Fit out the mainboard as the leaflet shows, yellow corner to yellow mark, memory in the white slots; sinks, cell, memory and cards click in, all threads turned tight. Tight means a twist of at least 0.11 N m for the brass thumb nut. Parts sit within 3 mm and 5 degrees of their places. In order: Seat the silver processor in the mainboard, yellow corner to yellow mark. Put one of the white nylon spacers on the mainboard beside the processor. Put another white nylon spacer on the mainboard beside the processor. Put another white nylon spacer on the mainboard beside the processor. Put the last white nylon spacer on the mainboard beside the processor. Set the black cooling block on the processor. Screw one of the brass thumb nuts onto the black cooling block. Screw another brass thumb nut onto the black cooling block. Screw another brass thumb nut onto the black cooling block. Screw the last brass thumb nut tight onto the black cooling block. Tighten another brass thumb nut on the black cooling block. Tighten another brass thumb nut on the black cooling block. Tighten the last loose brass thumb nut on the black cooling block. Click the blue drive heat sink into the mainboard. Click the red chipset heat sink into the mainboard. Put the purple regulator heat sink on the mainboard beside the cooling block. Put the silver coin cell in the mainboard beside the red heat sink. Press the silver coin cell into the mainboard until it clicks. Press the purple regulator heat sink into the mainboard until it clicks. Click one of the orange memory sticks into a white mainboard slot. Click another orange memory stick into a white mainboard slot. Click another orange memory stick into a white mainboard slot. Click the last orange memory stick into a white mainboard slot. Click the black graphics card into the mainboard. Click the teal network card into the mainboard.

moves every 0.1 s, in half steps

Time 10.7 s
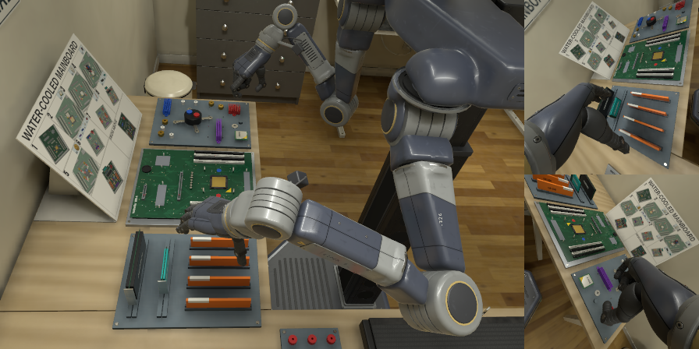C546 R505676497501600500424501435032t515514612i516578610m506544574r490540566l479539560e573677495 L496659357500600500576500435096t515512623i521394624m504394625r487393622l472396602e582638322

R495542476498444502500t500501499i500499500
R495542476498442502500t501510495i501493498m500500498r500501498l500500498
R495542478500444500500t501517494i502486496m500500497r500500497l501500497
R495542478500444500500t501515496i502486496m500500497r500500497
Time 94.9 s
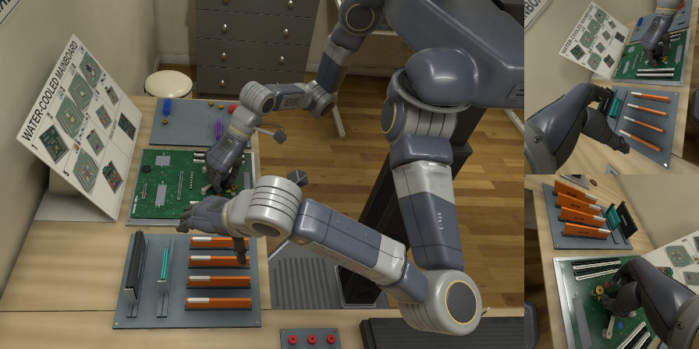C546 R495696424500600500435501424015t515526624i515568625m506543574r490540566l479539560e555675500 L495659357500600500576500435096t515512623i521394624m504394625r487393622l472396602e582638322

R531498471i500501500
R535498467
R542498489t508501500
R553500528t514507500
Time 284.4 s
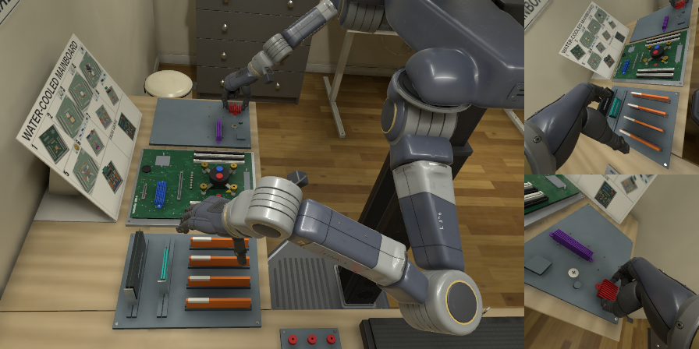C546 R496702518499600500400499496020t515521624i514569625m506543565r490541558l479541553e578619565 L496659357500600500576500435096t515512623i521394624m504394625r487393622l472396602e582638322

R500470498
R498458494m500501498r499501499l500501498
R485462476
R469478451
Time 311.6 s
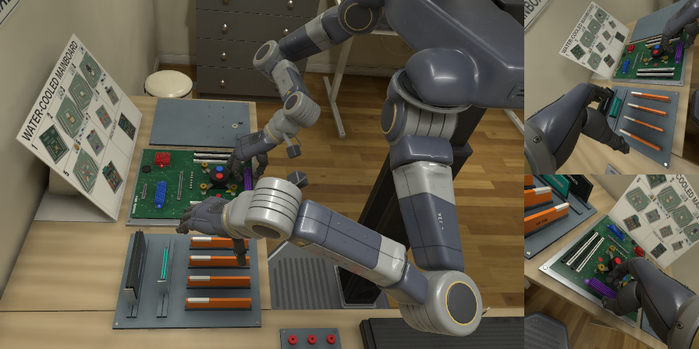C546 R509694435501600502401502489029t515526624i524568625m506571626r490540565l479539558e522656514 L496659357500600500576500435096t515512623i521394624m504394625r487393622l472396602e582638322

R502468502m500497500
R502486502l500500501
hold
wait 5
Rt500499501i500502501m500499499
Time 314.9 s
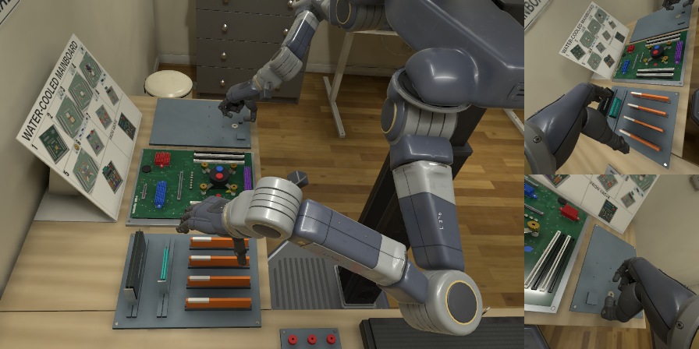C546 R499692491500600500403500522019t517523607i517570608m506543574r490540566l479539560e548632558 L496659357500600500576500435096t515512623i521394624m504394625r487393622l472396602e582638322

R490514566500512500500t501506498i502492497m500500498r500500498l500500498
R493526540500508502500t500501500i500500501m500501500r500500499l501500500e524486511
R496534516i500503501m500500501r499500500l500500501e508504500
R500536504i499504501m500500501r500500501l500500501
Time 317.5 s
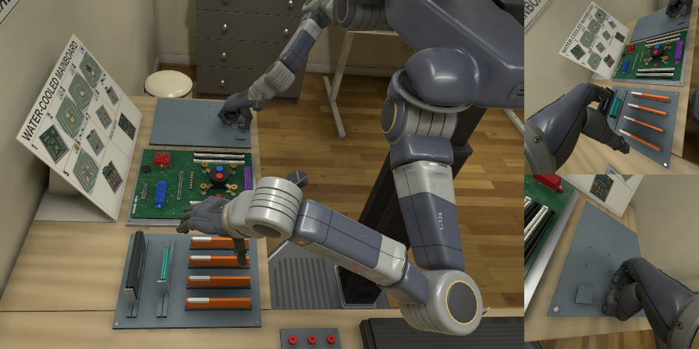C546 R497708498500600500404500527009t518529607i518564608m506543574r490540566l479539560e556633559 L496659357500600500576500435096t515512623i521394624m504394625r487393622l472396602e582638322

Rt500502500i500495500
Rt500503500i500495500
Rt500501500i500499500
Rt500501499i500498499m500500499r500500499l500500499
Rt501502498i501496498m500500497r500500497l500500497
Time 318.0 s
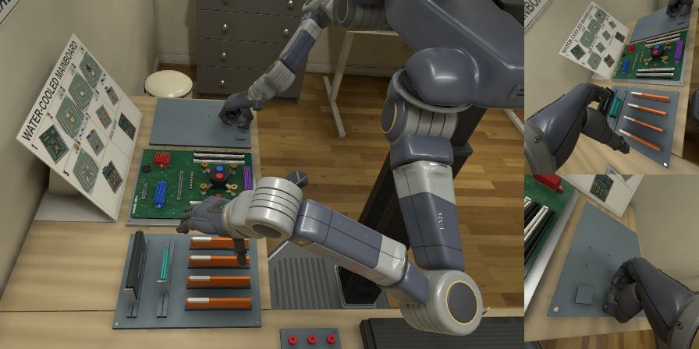C546 R497708498500600500404500527007t517531606i518561608m506543573r490540566l479539559e556633559 L496659357500600500576500435096t515512623i521394624m504394625r487393622l472396602e582638322

Rm500500497l501500497
Rt500503499i501495499m500500497r500500497
Rm500500497r500500497l501501498
Rm500500497r500500497l500500498
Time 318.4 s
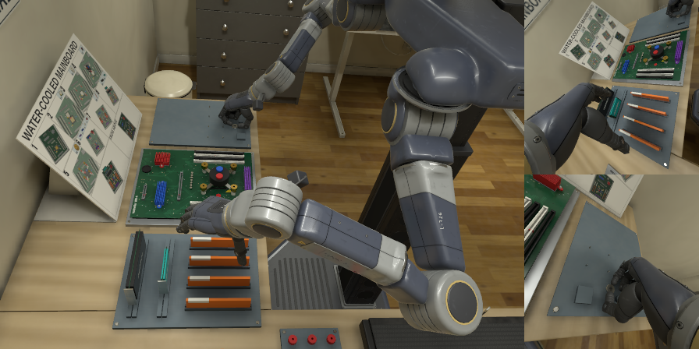C546 R497707498500600500404500527006t518531607i518561608m506543569r490540562l479540556e556633559 L496659357500600500576500435096t515512623i521394624m504394625r487393622l472396602e582638322

Rt500503498m500500497r500500497l500500498
R504500500m500500497l500500498
R502496500
R502486500m500501498r500501498l500501499
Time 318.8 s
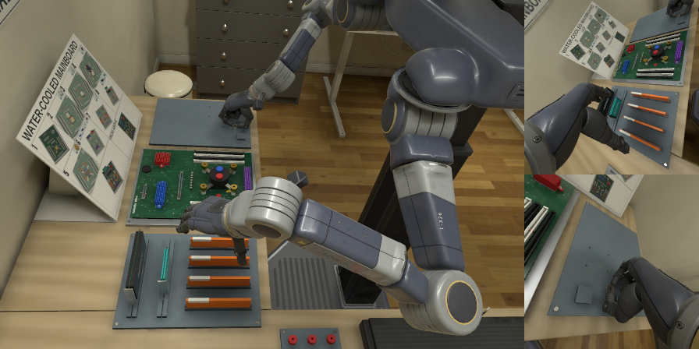C546 R497707498501600500404501527006t518531606i518561608m506544566r490540559l479540553e556633559 L496659357500600500576500435096t515512623i521394624m504394625r487393622l472396602e582638322

R502472500
R500460500e492480508
R498450496i501495497m500500499r499501499l500501499e488478508
R483456482500498500500e470492497
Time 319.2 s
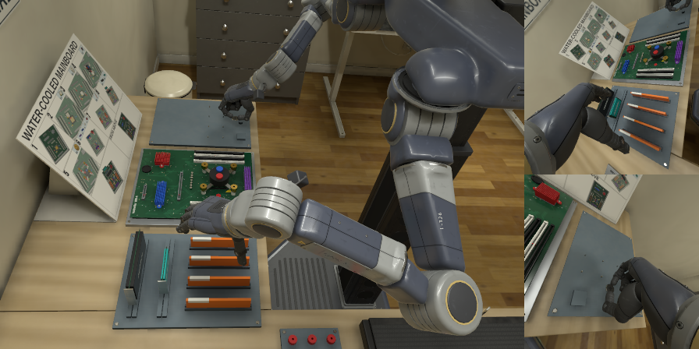C546 R497698498501600500404501527006t518531607i518561608m506544565r490541558l478541552e555630561 L496659357500600500576500435096t515512623i521394624m504394625r487393622l472396602e582638322

R459474457500496500500e441516478
R438488438500494500500e419532458
R430496426500494500500e410534447
R428500424500494502500e410528437
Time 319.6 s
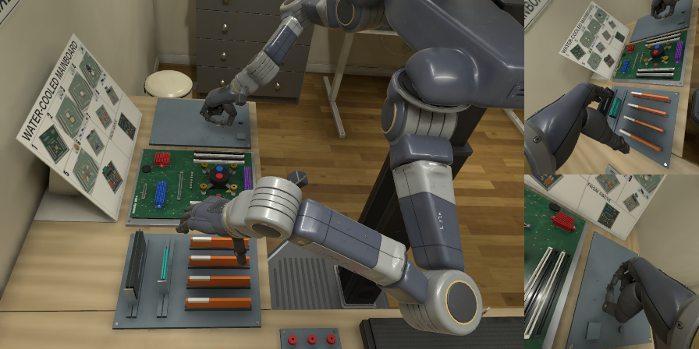C546 R481696481501600500403501522006t518531607i518561608m506544564r490541557l478541552e534636549 L496659357500600500576500435096t515512623i521394624m504394625r487393622l472396602e582638322

R428498424500494502500
R428498424500492502500
R426498424500492502500e426504430
R426500424500494502500e430496428
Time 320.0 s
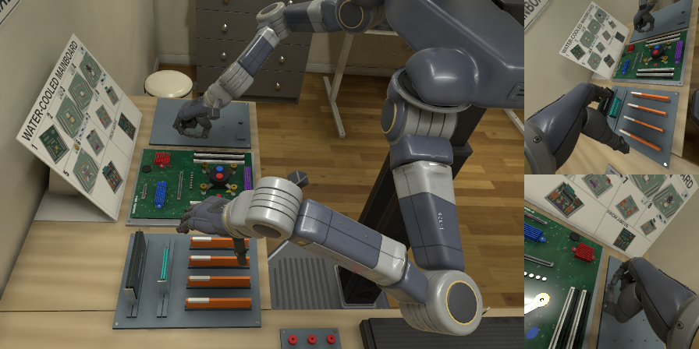C546 R466696466501600501402501518006t518531607i518561608m506544564r490541557l478541552e521638538 L496659357500600500576500435096t515512623i521394624m504394625r487393622l472396602e582638322

R426498424498494502500e438494426
R426498424498492502500e444490424
R424498424500492502500e448486420
R428500428500494502500e456486419
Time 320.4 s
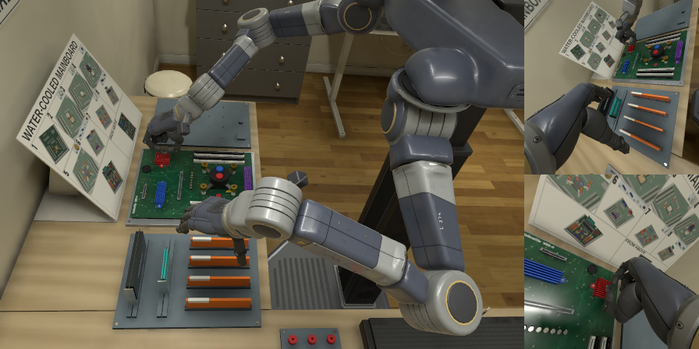C546 R449696449501600501401501512006t518531607i518561608m506544564r490541557l478541552e508636520 L496659357500600500576500435096t515512623i521394624m504394625r487393622l472396602e583638322

R436502436498494502500e466488427
R455512455e478494445
R477522483500498502500
R492526500
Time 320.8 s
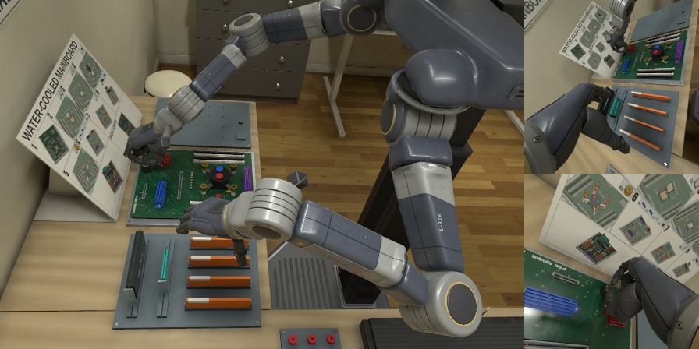C546 R441699441501600501401501510006t518531607i518561608m506544564r490541557l478541552e503634508 L496659357500600500576500435096t515512623i521394624m504394625r487393622l472396602e583638322

R500522504
R502514502
R502506502
hold
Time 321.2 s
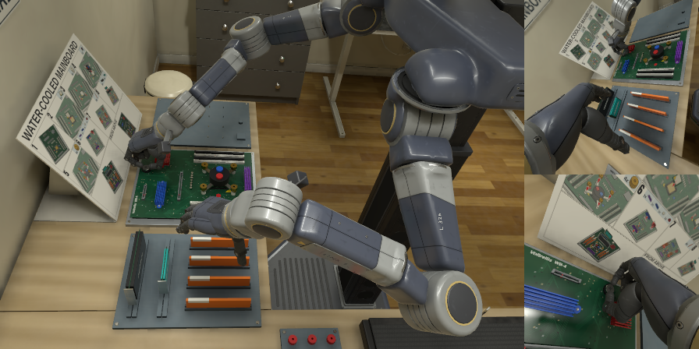C546 R441702441500600501401500510006t518531607i518561608m506544564r490541557l478541552e504636507 L496659357500600500576500435096t515512623i521394624m504394625r487393622l472396602e583638322

hold
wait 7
R502496502
Rt499502499r500501500
hold
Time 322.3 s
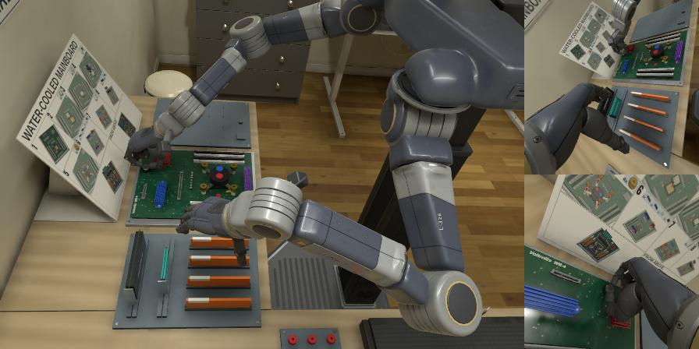C546 R441702441500600501401500510006t518531607i518561608m506544564r490542557l478541552e504636507 L496659357500600500576500435096t515512623i521394624m504394625r487393622l472396602e583638322

hold
R502500504
hold
R500500504
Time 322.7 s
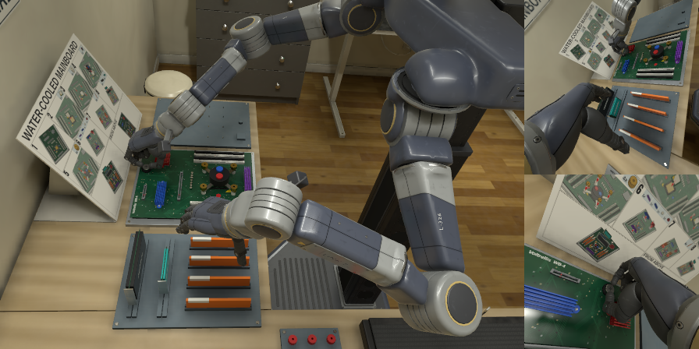C546 R441702441500600501401500510006t517531607i518561608m506544564r490542557l478541552e504636508 L496659357500600500576500435096t515512623i521394624m504394625r487393622l472396602e583638322

R500500502
R502502502
R502504502
R502504502
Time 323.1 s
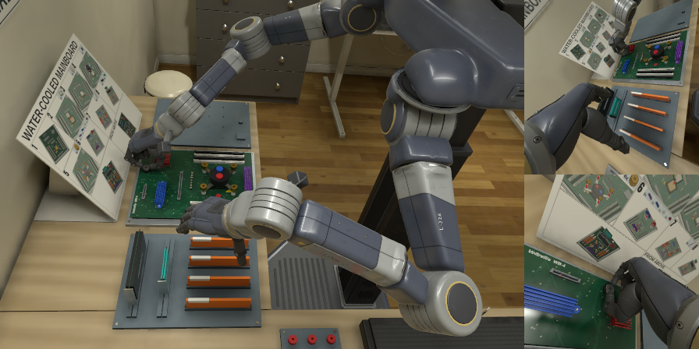C546 R441703441500600500401500510006t517531607i518561608m506544564r490542557l478541552e504636508 L496659357500600500576500435096t515512623i521394624m504394625r487393622l472396602e583638322

R502502502
hold
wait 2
Rt500501499i500497498
Rt500500501i500499500
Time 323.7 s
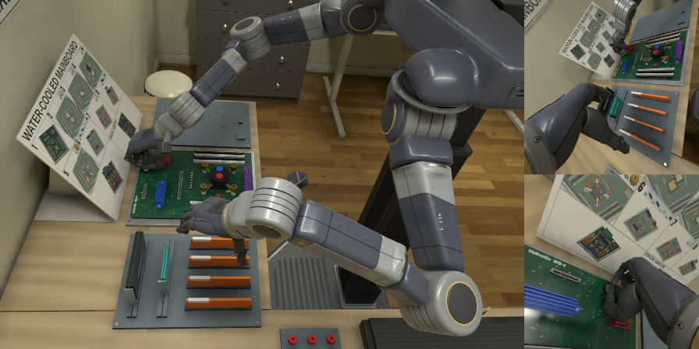C546 R441703441500600500401500510006t517531607i518561608m506544564r490542557l478541552e504637507 L496659357500600500576500435096t515512623i521394624m504394625r487393622l472396602e582638322

Rt500498500i500502500
R502498502t500497500i500503500
R502496502t500496500i500505500
R500492502m500499504r500500502l500498502
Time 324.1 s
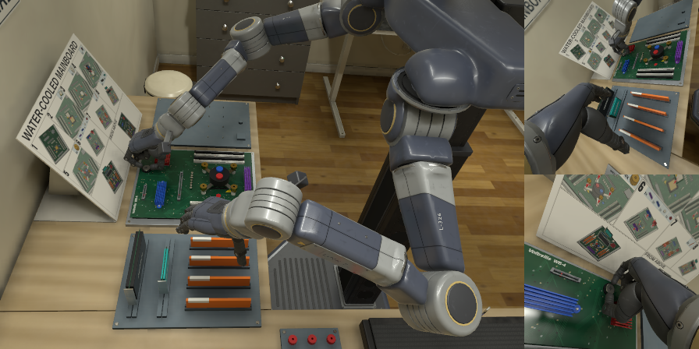C546 R441703441500600501401500510011t517528607i518564608m506544564r490542557l478541552e504637507 L496659357500600500576500435096t515512623i521394624m504394625r487393622l472396602e582638322

R500490502t500499500i499503500m500500506r500500504l500499504
R502492502t500500499m500500506r500499503
R502494502m500500506r500500502l501500502
Rr500500502l500500502
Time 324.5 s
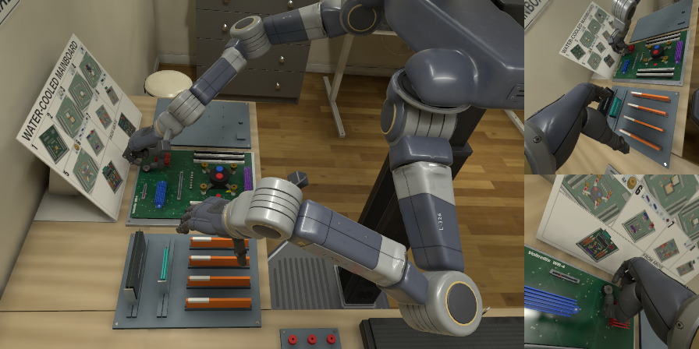C546 R441702441500600501401500510013t518527606i517567608m506544571r490542561l478540556e504636508 L496659357500600500576500435096t515512623i521394624m504394625r487393622l472396602e583638322

Rr500500502l500500502
Rm500500501r500500502
Rt500504500i501496500r500498504l501499502
Rt500505500i501495500l501499502
R502498502i501495500r500499502
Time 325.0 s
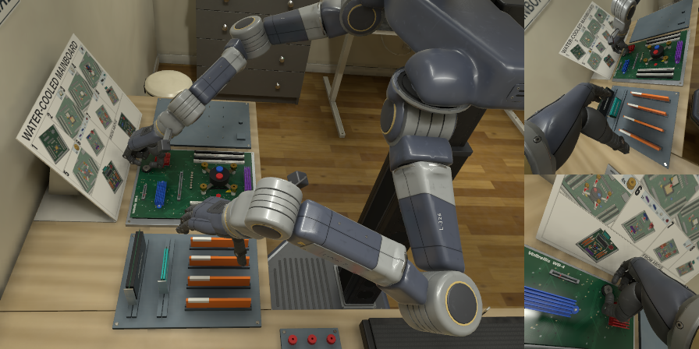C546 R441701441500600501401500510009t518530606i518564608m506543574r490540566l479539559e504636508 L496659357500600500576500435096t515512623i521394624m504394625r487393622l472396602e583638322

Ri500495500
Rt500501500i500495500
Rt500502500
Rt500503500
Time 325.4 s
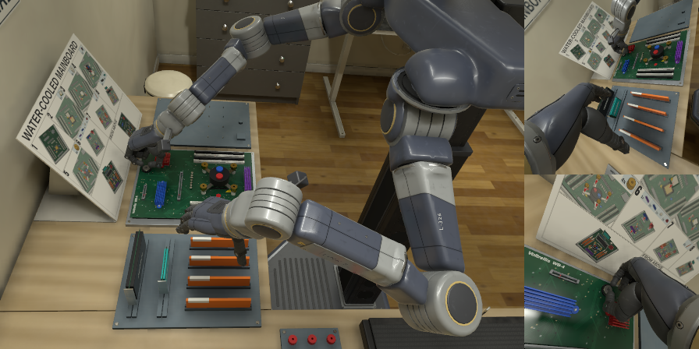C546 R441701441500600501401500510003t518533606i518558608m506543574r490540566l479539560e504636508 L496659357500600500576500435096t515512623i521394624m504394625r487393622l472396602e583638322

R502500502t500503500
R502502502t500503498i501496498r500500499l500500499
R502504502t500501500i500500499r500501500l501500500
R502504502t500502499i500497499r500500499
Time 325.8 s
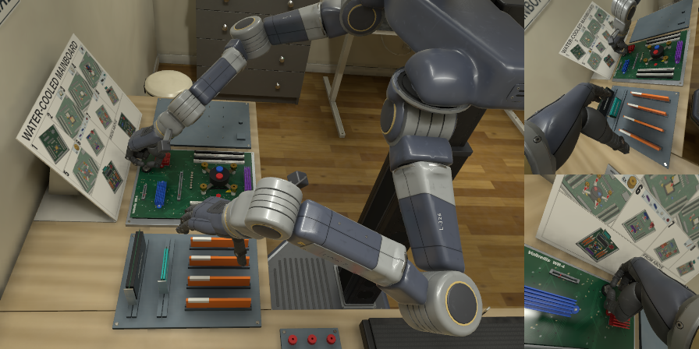C546 R441702441500600501401500510000t518536606i519556607m506543574r490540566l479539559e504636508 L496659357500600500576500435096t515512623i521394624m504394625r487393622l472396602e583638322

R502504502t500500501i500502501r500500501
R502506502
R502508502i500502501
R502510502
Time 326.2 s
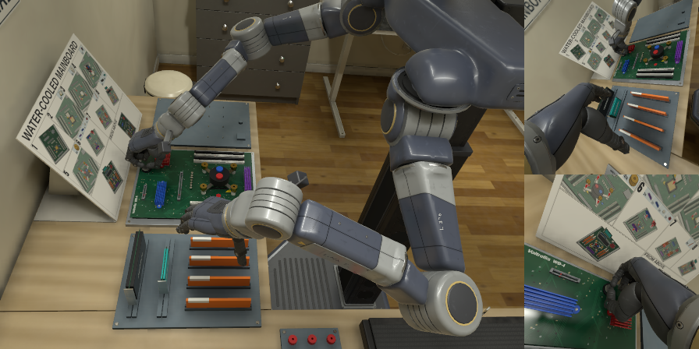C546 R441703441500600500401500510000t518537606i519557607m506543574r490540567l479539560e504637508 L496659357500600500576500435096t515512623i521394624m504394625r487393622l472396602e583638322

Ri499502501
Ri499502502r500500499
hold
Rt500499502
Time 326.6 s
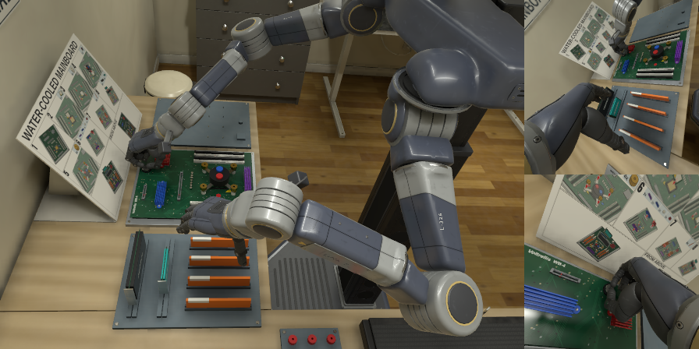C546 R441703441500600500400500510000t517537605i519556606m506543574r490540566l479539560e504637507 L496659357500600500576500435096t515512623i521394624m504394625r487393622l472396602e582638322

Ri499503503
hold
R502510502
R502514502
R502518502i499504503
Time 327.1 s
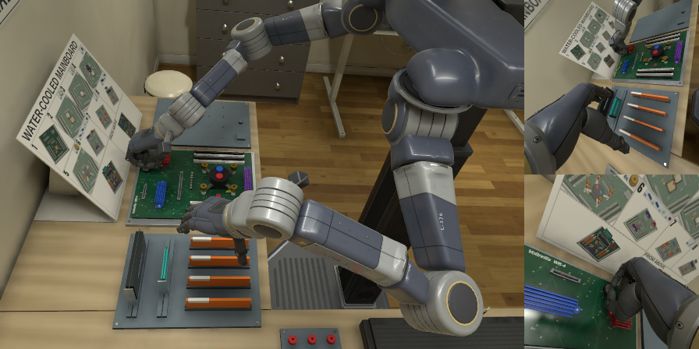C546 R441703441500600500400500510000t517537606i519556607m506543574r490540566l479539560e504637507 L496659357500600500576500435096t515512623i521394624m504394625r487393622l472396602e582638322

R502522504t501498502
R502522502
R502522502t501498503i498505504
hold
Ri498506505
hold
Rt501498504
Ri498507506
R502520502
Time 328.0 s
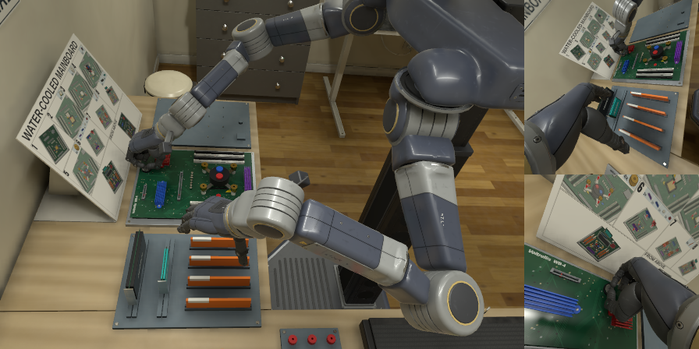C546 R441703441499600500400499510000t517537606i519556607m506543574r490540566l479539560e505637507 L496659357500600500576500435096t515512623i521394624m504394625r487393622l472396602e582638322

R502502502i498508506e498494500
R502482502e494486504
R500464504e492482508
R502454504t500501499i500500499e492480508
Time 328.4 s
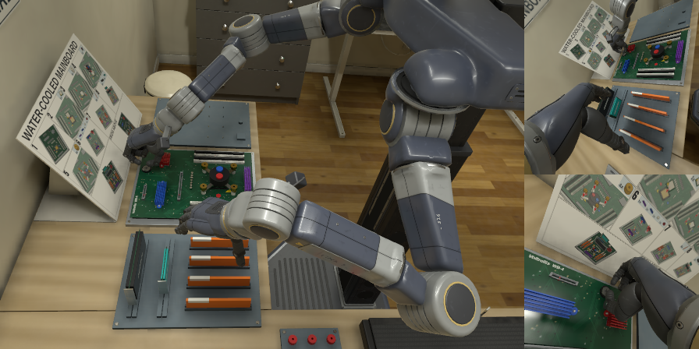C546 R440698441500600500401500510004t518535609i517564613m506543574r490540566l479539560e503635508 L495659357500600500576500435096t515512623i521394624m504394625r487393622l472396602e582638322

R506468502t500501497i501495496
R504488502i501495496
R502498502
Rt499501500i500498499
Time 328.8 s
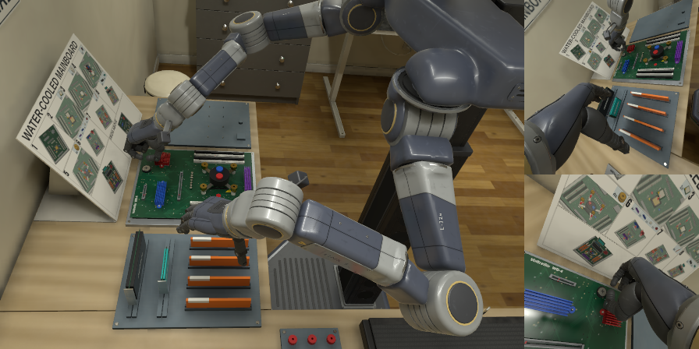C546 R441695441500600500401500510000t518536606i518559608m506543574r490540566l479539560e503633509 L496659357500600500576500435096t515512623i521394624m504394625r487393622l472396602e583638322

hold
hold
R502488502
R504474502
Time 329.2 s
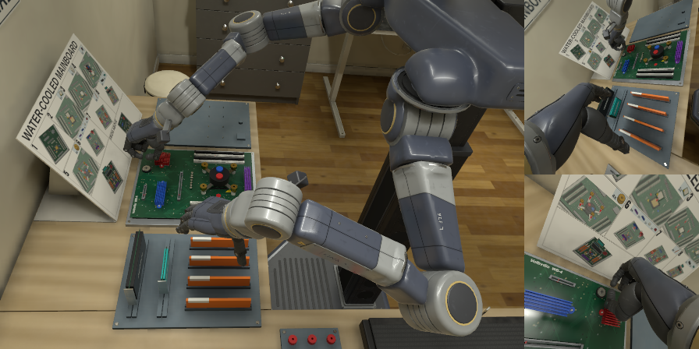C546 R441693441500600501401500510000t517537607i518558608m506543574r490540566l479539560e503632509 L496659357500600500576500435096t515512623i521394624m504394625r487393622l472396602e583638322

R512466502500492500500
R526466499500484500500
R548478499498468500500e509492542
R568490496498450500500
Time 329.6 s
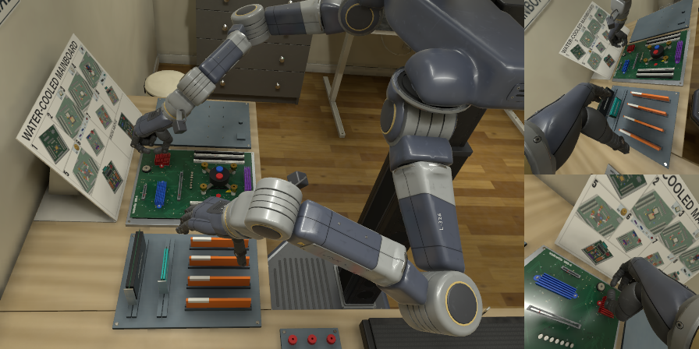C546 R448688441500600500400500491000t517537607i518558608m506543574r490540566l479539560e504631515 L496659357500600500576500435096t515512623i521394624m504394625r487393622l472396602e583638322

R578498496500444500500
R580500496500444500500e524496553
R580500494500444500500e521490549
R578500494500442500500e519484545
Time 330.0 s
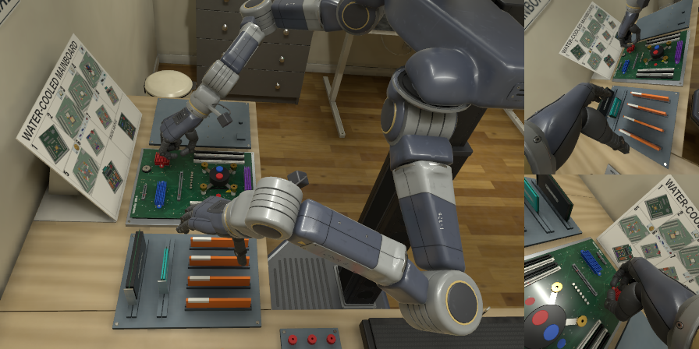C546 R466688439499600500413500450000t517537607i518558608m506543574r490540566l479539560e509630527 L496659357500600500576500435096t515512623i521394624m504394625r487393622l472396602e583638322

R578500494500442498500e515480540
R578498496500444498500e511474534
R580498496500444498500e505468526
R580500496500444500500e501464522
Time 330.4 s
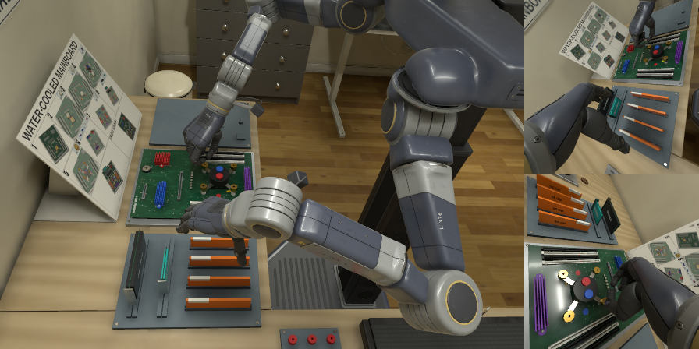C546 R483688438500600501443500418000t517537607i518558608m506543574r490540566l479539560e512625535 L496659357500600500576500435096t515512623i521394624m504394625r487393622l472396602e583638322

R578500494500444500500
R578500494500444498500
R580500494500444498500
R576500496500444500500
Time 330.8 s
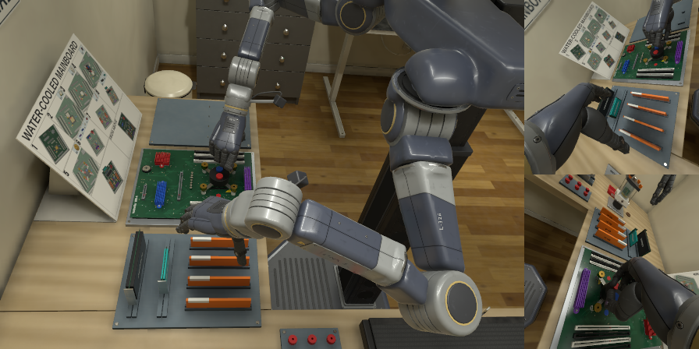C546 R500688436500600500482500402000t517537607i518558608m506543574r490540566l479539560e510617537 L496659357500600500576500435096t515512623i521394624m504394625r487393622l472396602e582638322

R564506496500452500500e488478490
R548516497498464498500e490492486
R528528499500480498500e496512490
R512536502500494500500e500522492
